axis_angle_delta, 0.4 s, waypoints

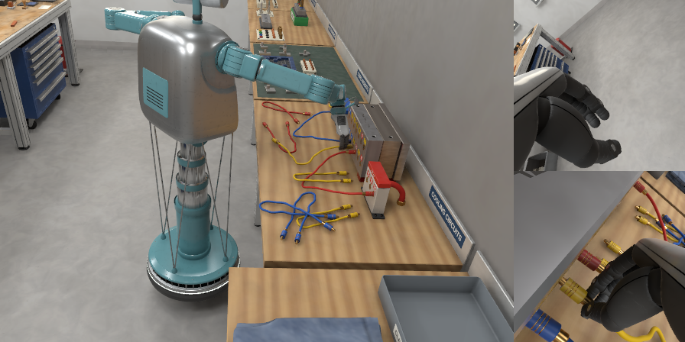R 449 -462 79, 19 3 -98, -63 -76 -15, 4, tips 15 34 124, 21 54 125, 5 53 127. L 272 504 236, 0 0 -100, -34 -94 0, 28, tips 15 -25 124, 21 -68 125, 4 -68 125. Base. Camera -974 -1421 987, 59 61 -54, 74 -67 6

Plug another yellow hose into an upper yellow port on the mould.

right position: 0.2 -0.3 0.2; rotation: 0.66 0.75 0.00 2.9; gripper: 0.0; thumb: 0.6 4.5 -2.5; index: -0.3 -2.9 -1.6; middle: 0.0 -1.9 -1.1
left position: 0.0 0.0 0.0
